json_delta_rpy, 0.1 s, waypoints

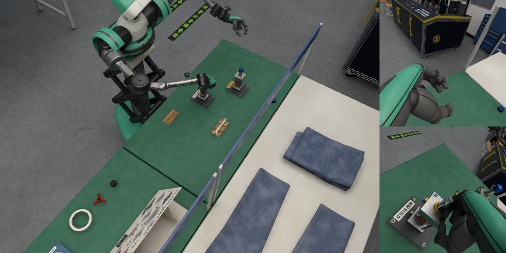R 524 44 126, 0 -1 -100, -14 99 -1, 2, tips 17 35 106, 18 60 107, 6 44 74, -10 40 66, -21 39 60. L 525 453 271, 70 -26 -67, -34 -94 1, 30, tips 15 -24 124, 24 -69 125, 6 -70 125, -10 -40 66, -21 -40 59. Base. Camera 1119 -1020 1574, -30 46 -84, 82 57 2

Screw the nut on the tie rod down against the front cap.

{"right": {"position": {"x": 0.1, "y": 0.8, "z": -0.1}, "rotation": {"roll": -0.1, "pitch": 0.0, "yaw": -0.3}, "grip": 0.00, "thumb": {"thumb_x": 0.1, "thumb_y": 1.7, "thumb_z": -1.4}, "index": {"index_x": 0.9, "index_y": -4.7, "index_z": -1.7}, "middle": {"middle_x": 0.0, "middle_y": 0.0, "middle_z": -3.0}, "ring": {"ring_x": 0.0, "ring_y": 0.0, "ring_z": -2.5}, "little": {"little_x": 0.5, "little_y": 0.5, "little_z": -2.6}}, "left": {"position": {"x": 0.5, "y": 0.1, "z": -0.3}, "grip": 0.32, "thumb": {"thumb_x": -0.8, "thumb_y": -0.3, "thumb_z": -0.2}, "index": {"index_x": 0.0, "index_y": -0.1, "index_z": 0.0}, "middle": {"middle_x": 0.0, "middle_y": 0.1, "middle_z": 0.0}, "ring": {"ring_x": 0.0, "ring_y": 0.1, "ring_z": -0.1}, "little": {"little_x": 0.3, "little_y": 0.0, "little_z": 0.1}}}
